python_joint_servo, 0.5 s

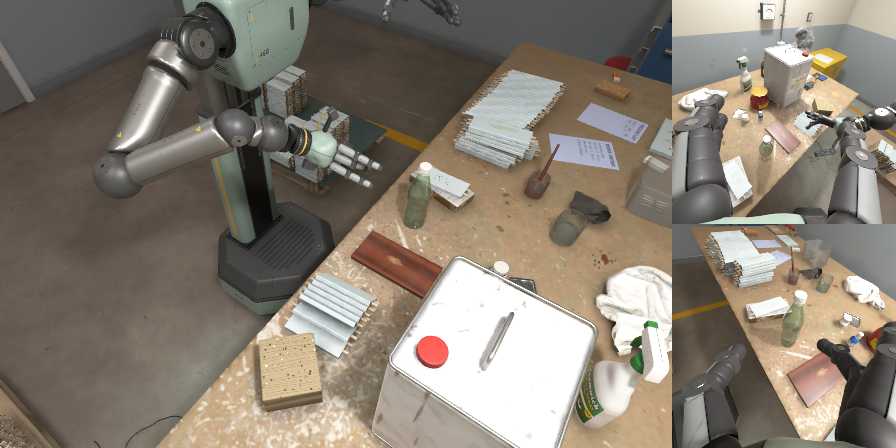R joints 17 64 -11 135 -53 -6 157, 498 -145 263, 52 70 -49, 85 -49 19, 84, tips 0 -55 146, 23 102 129, 0 47 147, -23 102 129. L joints 88 53 -40 133 -69 -6 -140, 508 61 525, 63 -69 -36, -72 -69 8, 126, tips 0 76 145, 23 -74 147, 0 -74 147, -23 -103 129. Torso joints 759. Camera 910 -822 938, -37 53 -76, 81 58 1
right.servo_j([0.304, 1.111, -0.187, 2.360, -0.920, -0.111, 2.742])
right.gripper.move(0.084)
right.move_thumb(0.000, -0.055, 0.146)
right.move_index(0.023, 0.102, 0.129)
right.move_middle(0.000, 0.047, 0.147)
right.move_ring(-0.023, 0.102, 0.129)
left.servo_j([1.532, 0.932, -0.692, 2.325, -1.198, -0.102, -2.451])
left.gripper.move(0.126)
left.move_thumb(0.000, 0.076, 0.145)
left.move_index(0.023, -0.074, 0.147)
left.move_middle(0.000, -0.074, 0.147)
left.move_ring(-0.023, -0.103, 0.129)
torso.move(0.759)

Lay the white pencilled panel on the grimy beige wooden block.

right.servo_j([0.469, 0.661, -0.563, 2.368, -0.935, -0.816, 2.807])
right.gripper.move(0.083)
right.move_thumb(0.000, -0.051, 0.145)
right.move_middle(0.000, 0.050, 0.147)
left.servo_j([1.529, 0.935, -0.691, 2.326, -1.196, -0.100, -2.453])
